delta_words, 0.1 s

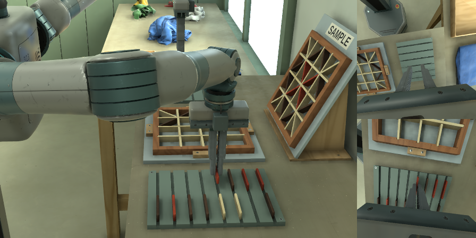R 92 567 914, 1 100 0, 100 -1 5, 5. L 9 446 1500, 0 100 0, -4 0 100, 30. Camera 602, 0 43 90, 100 0 0

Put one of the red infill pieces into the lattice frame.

R left 6 up 18 away 30 ccw 5 close 5 L right 0
